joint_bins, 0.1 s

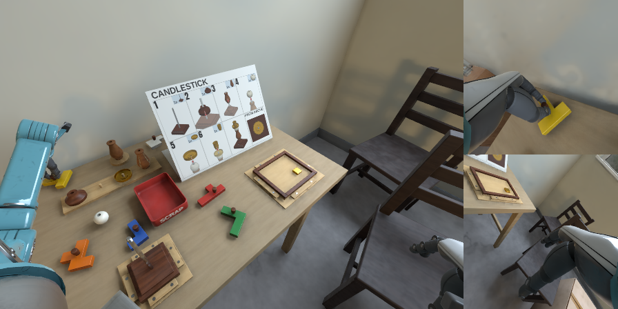R joints 33 25 -18 142 22 -115 33, 439 -201 121, 0 0 -100, 100 5 0, 96, tips 15 -12 123, 21 106 124, 4 106 125. L joints 5 44 48 84 0 -97 79, 256 763 33, 12 9 -99, 59 -81 0, 1, tips 15 -34 124, 16 -58 126, 7 -43 70. Torso joints 216. Base. Head 30 42. Camera 180 42 516, 64 37 -67, 50 -87 0

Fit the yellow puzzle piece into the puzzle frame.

128 128 128 128 128 128 128 255 128 128 128 128 128 128 128 128 128 126 131 129 136 132 120 126 1 128 128 128 128 128 128 128 128 127 128 128 128 128 128 128
